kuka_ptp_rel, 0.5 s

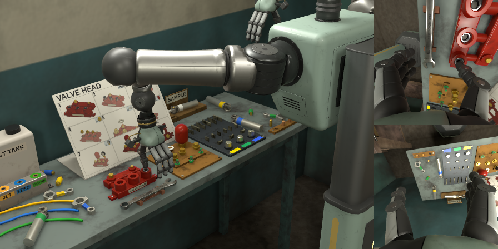R joints 151 36 -132 110 -74 43 62, 476 -241 396, 0 0 -100, 0 100 0, 126, tips 0 -75 145, 23 74 147, 0 74 147, -23 74 147. L joints 100 58 -122 109 -72 5 -37, 425 339 70, -16 -1 -99, 99 5 -16, 85, tips 0 52 145, 23 -50 147, 0 -50 147, -23 -51 147. Torso joints 785. Base. Camera -693 1105 873, 70 -57 -43, -64 -77 -3

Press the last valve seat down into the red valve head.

R: PTP_REL {A1 -0.05, A2 -0.06, A3 -0.02, A4 -0.09, A5 0.01, A6 0.02, A7 -0.04}
L: PTP_REL {A1 -3.36, A2 -1.12, A3 -0.52, A4 -2.30, A5 2.79, A6 -1.69, A7 -1.01}
L: GRIP(85.2)
